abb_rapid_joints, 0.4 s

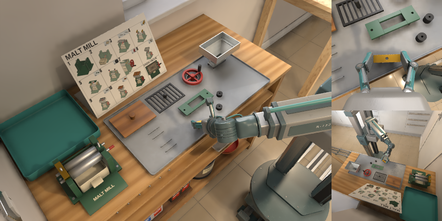R joints 35 80 9 9 -46 -74 -92, 373 -420 41, -27 -65 -71, -92 39 0, 70. Torso joints 616. Base. Camera 909 -20 970, -39 -46 -79, -76 65 -1
MoveAbsJ [35.1,80.0,9.3,9.3,-46.0,-74.2,-91.7], vmax, fine, tool0;
g_MoveTo 69.7;
Set_torso [615.5];
Set_base [0.0,0.0,0.0];

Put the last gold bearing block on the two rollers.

MoveAbsJ [35.1,81.2,9.4,9.4,-45.4,-75.0,-91.8], vmax, fine, tool0;
g_MoveTo 59.8;
